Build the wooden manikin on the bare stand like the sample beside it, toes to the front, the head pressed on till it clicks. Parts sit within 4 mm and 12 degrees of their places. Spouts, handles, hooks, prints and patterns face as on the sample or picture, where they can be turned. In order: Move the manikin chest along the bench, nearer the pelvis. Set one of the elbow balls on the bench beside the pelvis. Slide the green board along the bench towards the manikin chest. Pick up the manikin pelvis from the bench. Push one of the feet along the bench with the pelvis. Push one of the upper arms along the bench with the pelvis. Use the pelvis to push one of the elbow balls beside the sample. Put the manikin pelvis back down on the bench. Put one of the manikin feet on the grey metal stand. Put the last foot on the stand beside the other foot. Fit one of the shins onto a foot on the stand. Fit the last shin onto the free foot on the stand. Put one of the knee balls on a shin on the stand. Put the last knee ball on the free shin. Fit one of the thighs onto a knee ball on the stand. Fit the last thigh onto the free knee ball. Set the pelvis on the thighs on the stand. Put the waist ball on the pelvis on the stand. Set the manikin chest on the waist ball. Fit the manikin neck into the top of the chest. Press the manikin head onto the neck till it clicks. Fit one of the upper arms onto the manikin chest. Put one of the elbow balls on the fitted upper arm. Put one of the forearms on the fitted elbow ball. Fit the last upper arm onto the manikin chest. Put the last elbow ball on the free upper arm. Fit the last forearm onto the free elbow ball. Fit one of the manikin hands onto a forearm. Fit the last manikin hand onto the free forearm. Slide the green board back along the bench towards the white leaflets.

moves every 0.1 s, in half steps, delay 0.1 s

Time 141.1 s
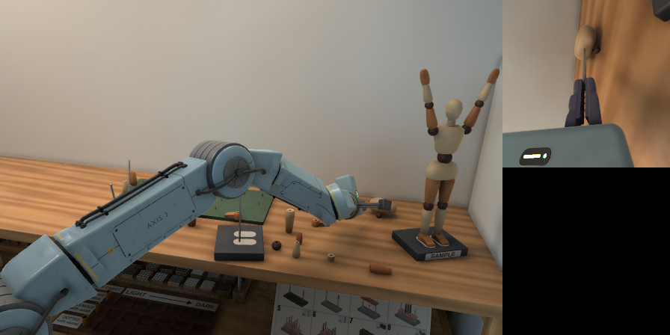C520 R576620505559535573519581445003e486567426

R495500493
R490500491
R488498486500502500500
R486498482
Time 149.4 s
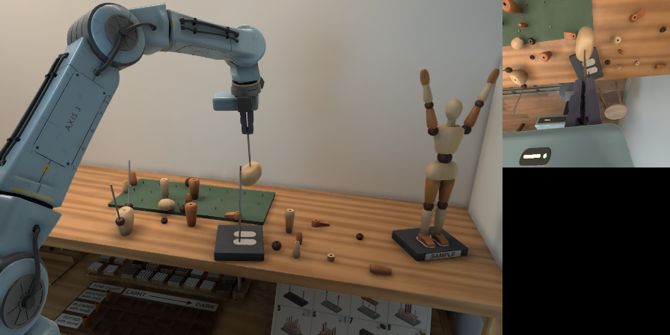C520 R495568495505599515600496493003e439512427

R422502493485472500500
R424506488486474502500
R426512483486474502500
R426520479487474501500
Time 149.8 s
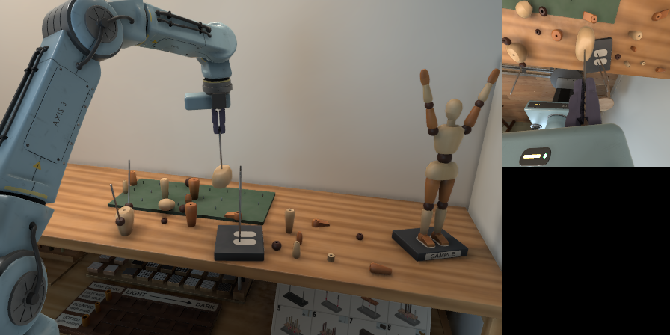C520 R478568493504600505599496515003e430509425

R434532475490478502500
R440542471490480502500
R454554472492484501500
R463568474494488502500
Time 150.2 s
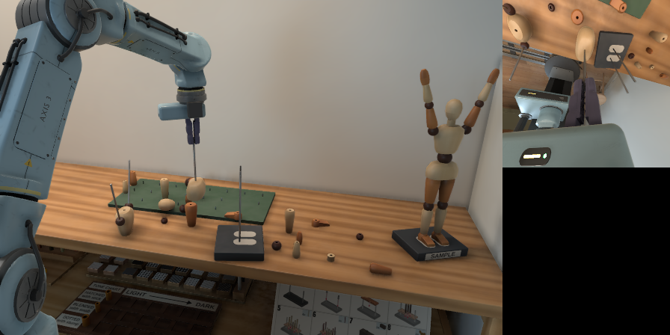C520 R464575488503600497595498532003e423505421

R479570481496494502500e500504504
R489562489498496501500
R498548494
R500536500
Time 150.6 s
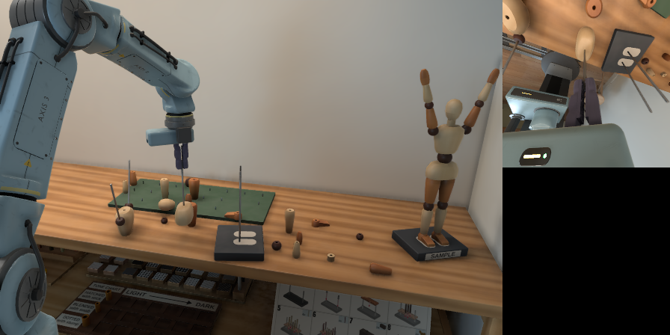C520 R458589484502600494592500538003e422505422

R501524502
R501516502
R500510500
R500506500
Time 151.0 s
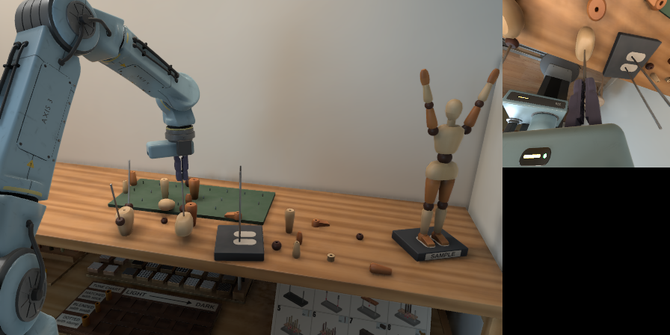C520 R458596484502600494592500538003e422507424

R500504500
hold
hold
R500506500
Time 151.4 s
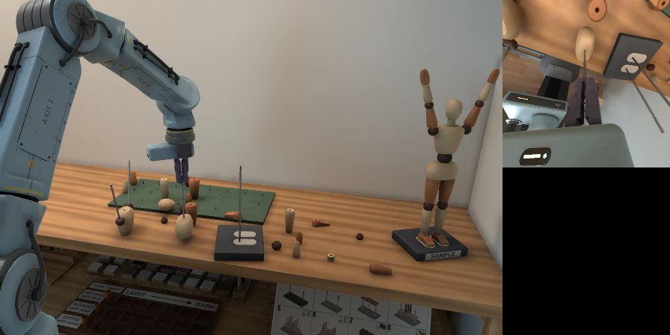C520 R458597484502600494592500538003e422508425

R501512497
R501516497501500502500
R501514497503500501500
R500512500
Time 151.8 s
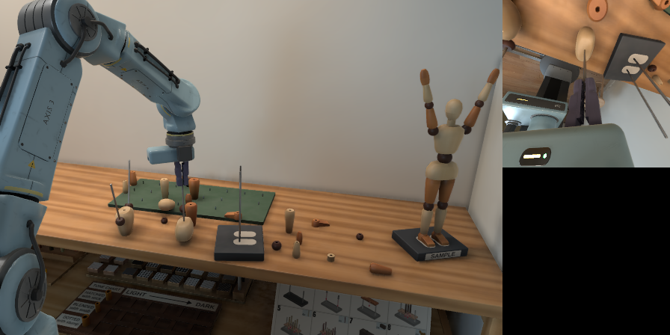C520 R458599483502600494592501538003e423508425

R498506501
hold
R500500500
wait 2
R500502500500500500540
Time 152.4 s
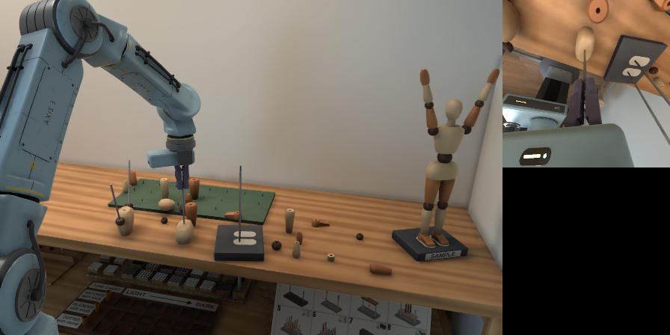C520 R458601483502600495592500538003e423508426

R500500500500500500540
R500500500500500500540
R500500500500500500540
R500500500500500500531
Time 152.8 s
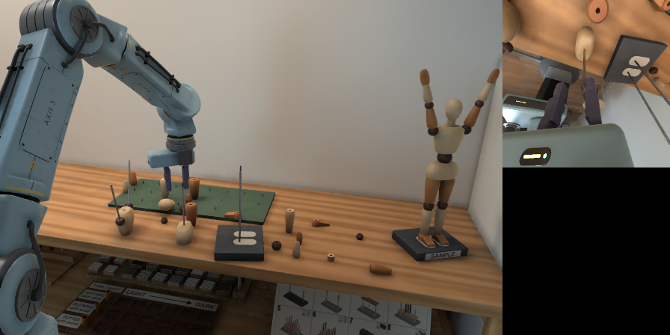C520 R458601484502600495592500538037e423508426

hold
hold
hold
R500494500
R503480501
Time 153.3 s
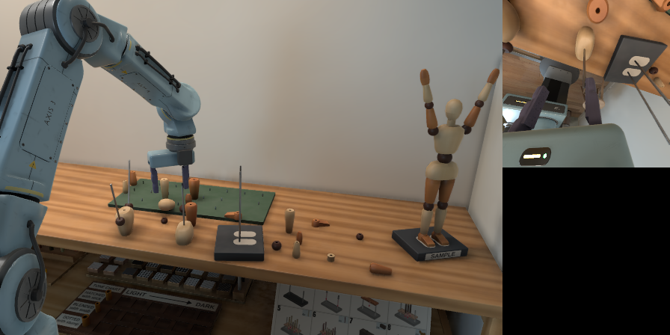C520 R458601484502600495592500538061e423508426

R509462505
R516444507501502502500
R532442509503502503500
R555456512507502501500
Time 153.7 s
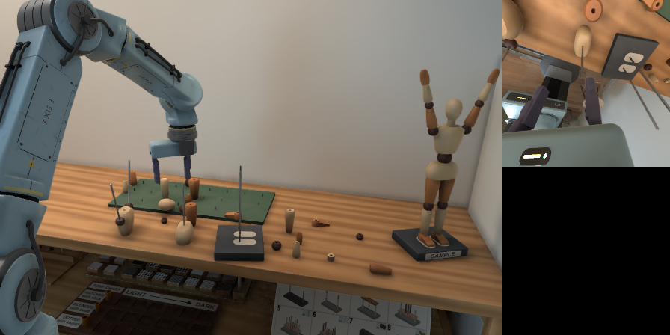C520 R460593484501600496593501538061e423507424

R579474517512506504500
R595490519518510508500
R603502520523510508500
R607512523525512509500
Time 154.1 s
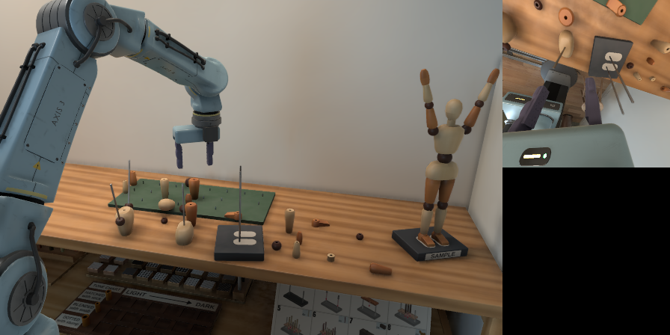C520 R476586488498600504594500534061e432508424

R607518523527512508500
R606524521529512507500
R604526522531514507500
R602530521531514507500
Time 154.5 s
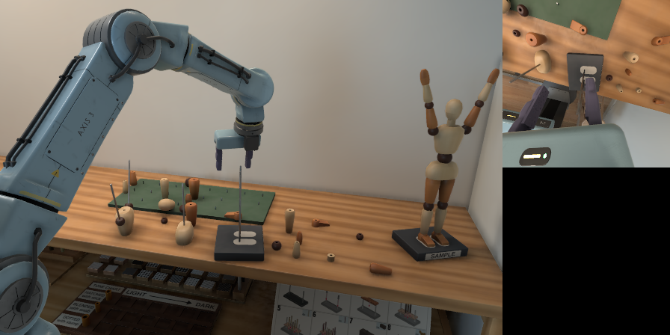C520 R499590493493597524597501525061e449515425

R603534520531512507500
R602536521530512505500
R602540521530514505500
R600542522529514503500
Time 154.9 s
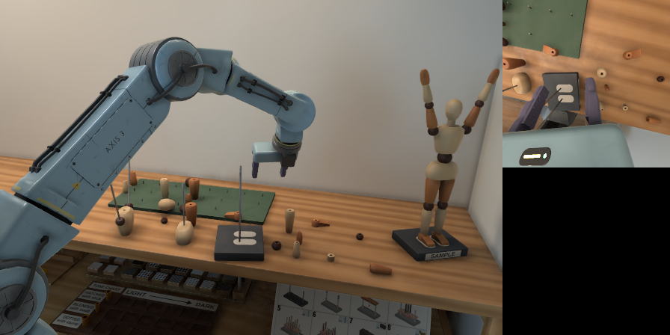C520 R521596497492589545599501516061e466525425

R597548520529512503500
R593554520529512501500
R585562517524510501500
R571568514518508501500
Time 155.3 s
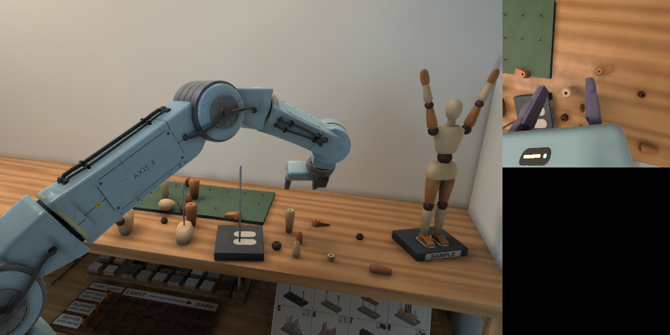C520 R542606501495577564600501506061e483542423

R552568511511504500500
R529560507506502500500
R513546505
R505532502
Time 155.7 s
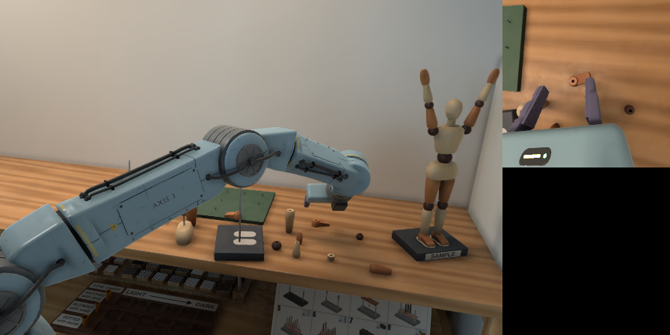C520 R554620504497571571600501502061e493560422

R500520500
R498514501
hold
hold
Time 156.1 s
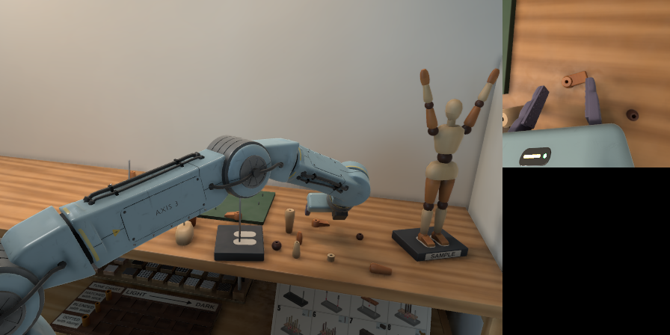C520 R555625504498570571600501502061e494564422

hold
hold
hold
R503494501506498500500
R503486503511494500500
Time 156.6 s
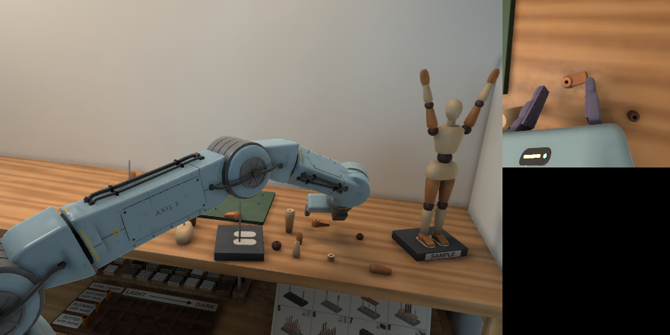C520 R555625504498570571600501502061e494564423

R505482502516490502500
R505480507522486502500
R506492504520488501500
R503506503513492501500
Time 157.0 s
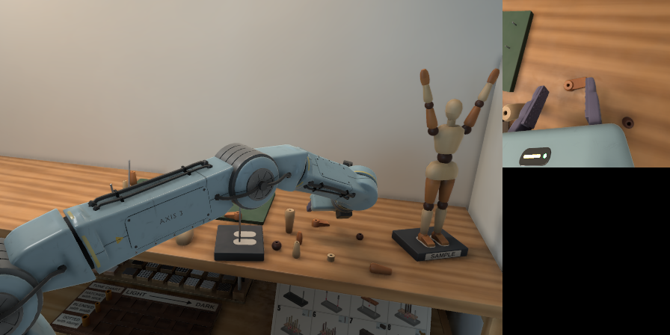C520 R556621505491560580599501510061e497567419

R501514502
R500516500
R498512501
R500510500
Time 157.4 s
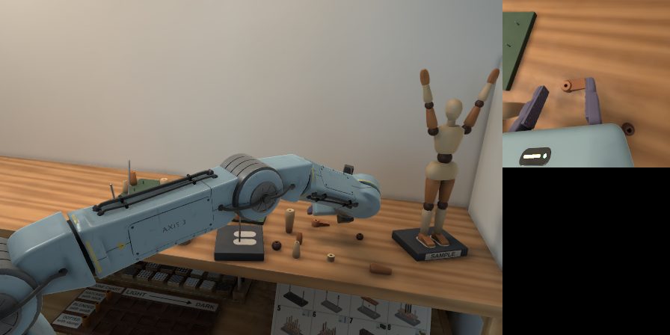C520 R556624505489557582599501513061e499572418

hold
hold
hold
R498508505
R498518510500498500500
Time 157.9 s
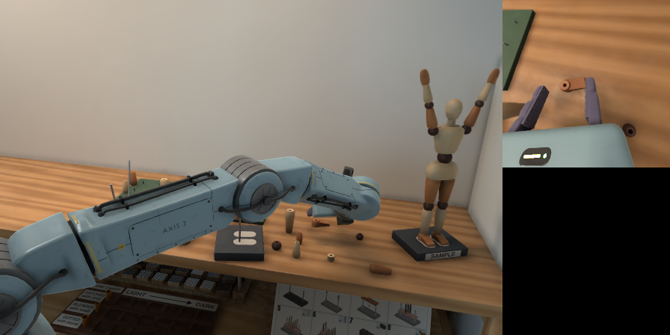C520 R557625505489557582599501513061e499573418

R497528514
R495532513500498500500
R493528509
R495520504
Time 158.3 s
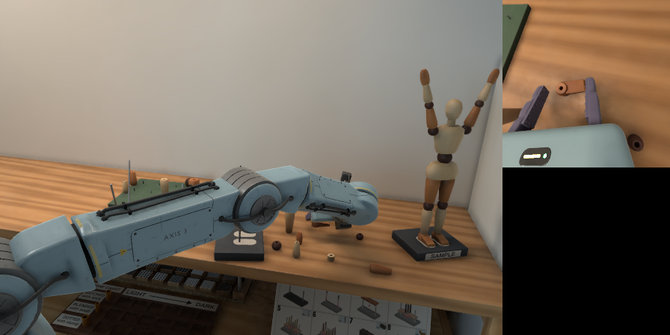C520 R556630508488557581599501514061e498580420

R496510502
R496506500
hold
hold
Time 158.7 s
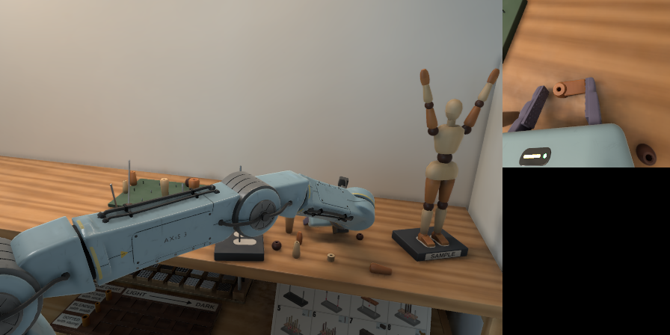C520 R555633508488557581599501514061e498581420

hold
R500500500500500500483
hold
hold
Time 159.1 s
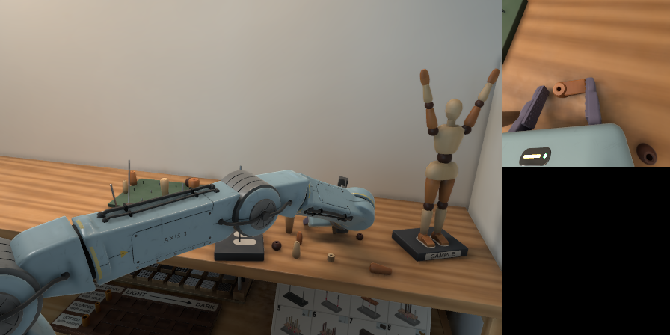C520 R555633508488557582599501514057e498581420

hold
hold
hold
R500494500500500500494
R500480500
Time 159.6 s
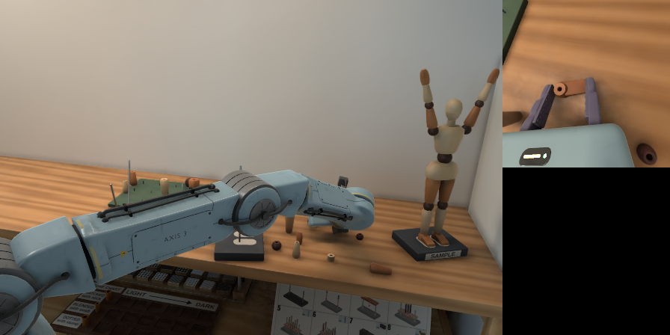C520 R555633508488557582599501514048e498581420

R497456497
R488436492
R477426486500502500500
R466428481
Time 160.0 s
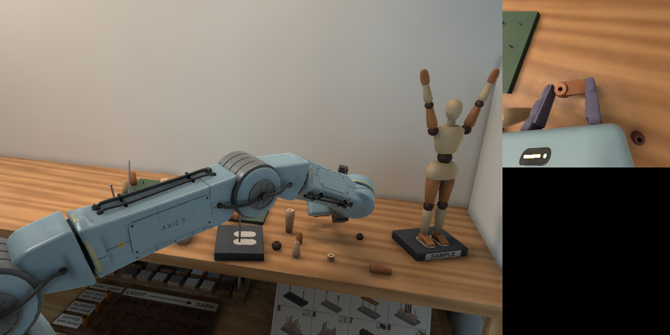C520 R553622507488556582599500514047e498571419

R458428476500504500500
R452428472
R445426466498504501500
R437424463498506501500
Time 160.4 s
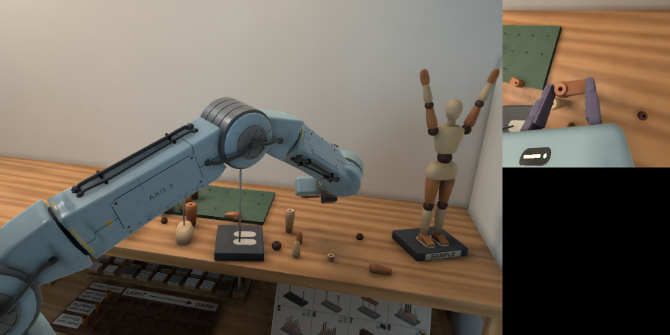C520 R543607502490556582599500511047e493546414

R432422461500506500500e454394452
R429426460500504500500
R426426457501504502500
R422428457501506502500
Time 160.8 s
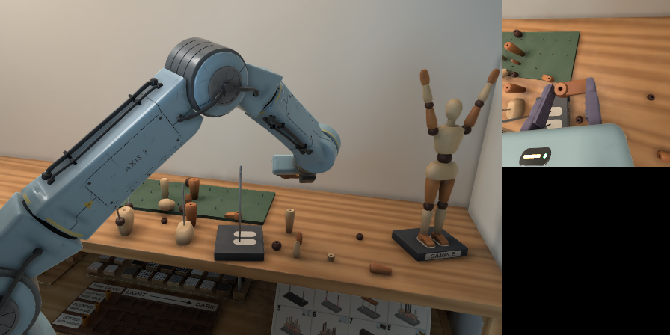C520 R528590493494557582600500507047e483523404

R419430456498506501500
R418436454498506501500
R421450455
R426466457500502500500
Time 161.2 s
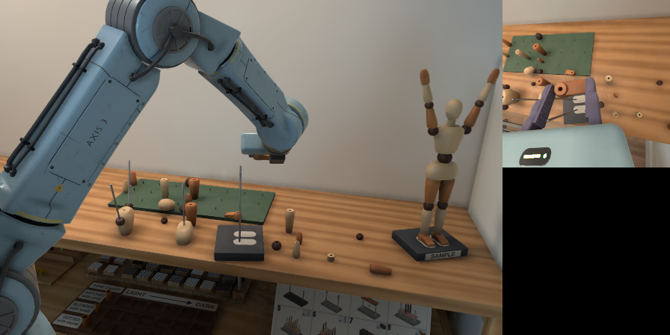C520 R510576483498557582600500503047e467505393

R443490467500502500500
R464518480
R481532491
R492528497
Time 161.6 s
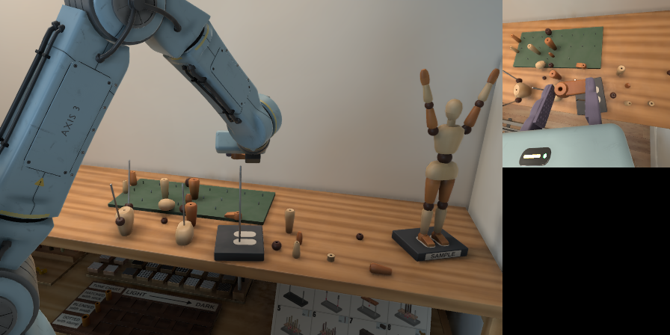C520 R499576477499557582600500501047e457497387

R497520499
R500514500
R501508502
hold
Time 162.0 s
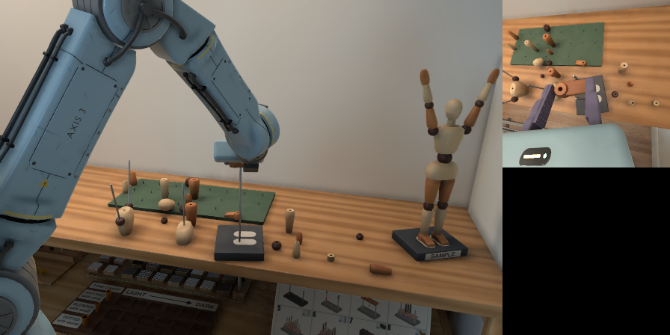C520 R498580476499557582600500502047e459499388

R500500500
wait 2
R509500490500502500500
R517500482500504500500
R517500482500504500500
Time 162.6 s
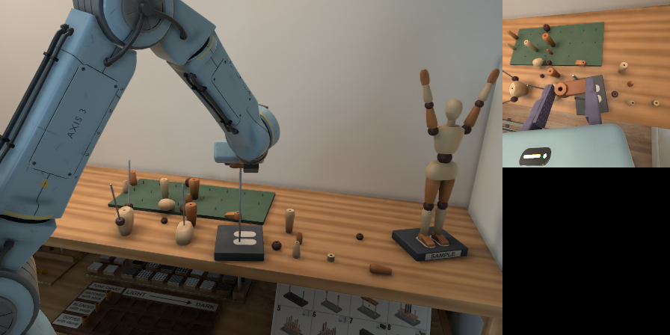C520 R499580476499557582600500501047e459499388

R511502489
R506502493500502500500
R503504497
R501508497
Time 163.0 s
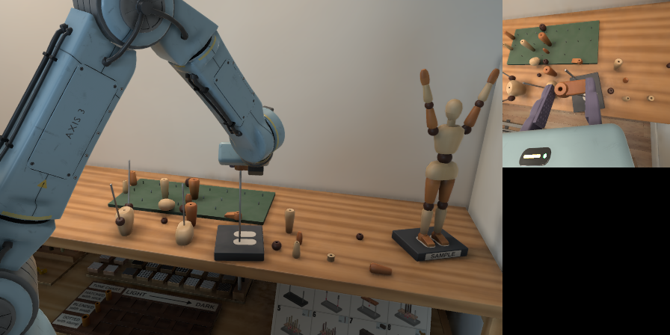C520 R502580473501557582600500499047e460498387

R502510499
R500510500
R498510501
R500508500
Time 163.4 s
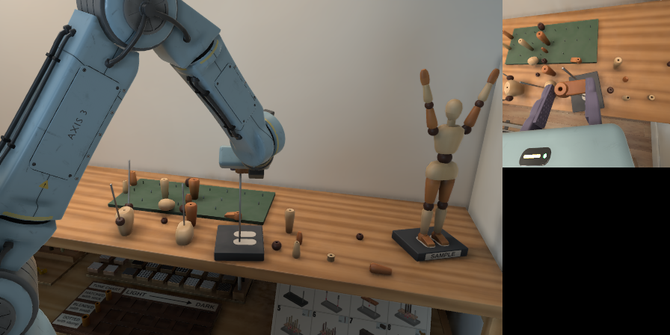C520 R502582473501557582600500499047e461499387

hold
R500500500
hold
R500502500
R500514500
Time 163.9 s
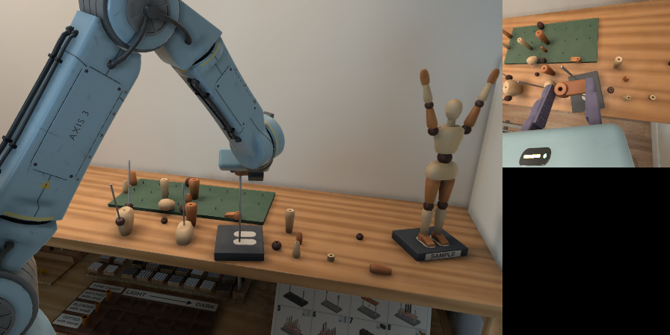C520 R502583473501557582600500499047e461499387

R500532500
R500556500
R500576500e549534519
R500588500e555544523
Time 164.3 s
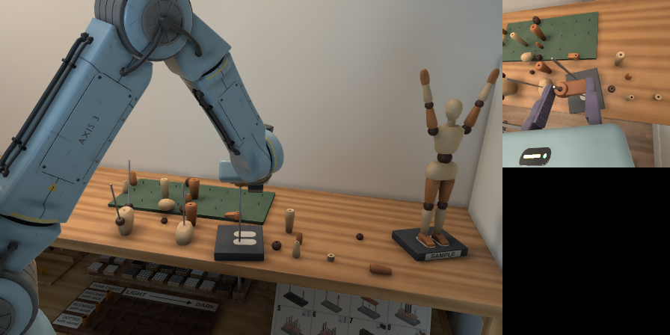C520 R502592473501557582600500499047e465502389

R500592500
R498596501
R500594500
R499580498
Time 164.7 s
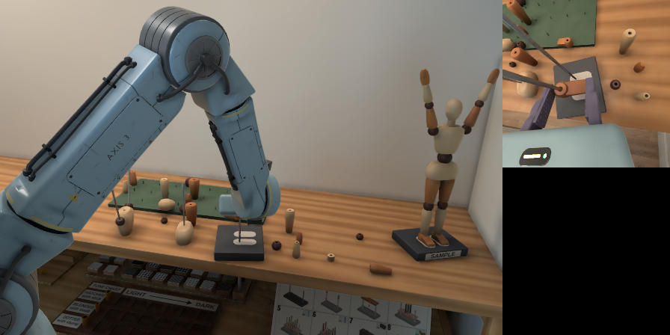C520 R502612473501557582600500498047e476513396

R499566498
R498546501
R498530501
R500516500
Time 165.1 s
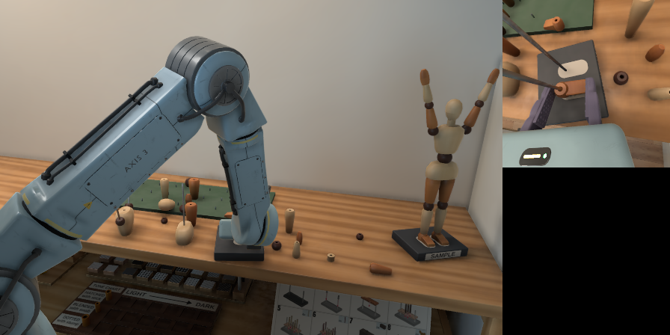C520 R502625473502556583600500498047e483522402

R500510500
hold
hold
R498500501500500500511
hold
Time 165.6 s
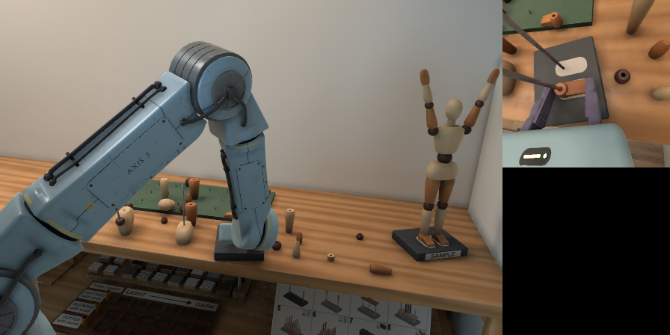C520 R502627473501556583600500498047e484524403

hold
hold
hold
R501500497
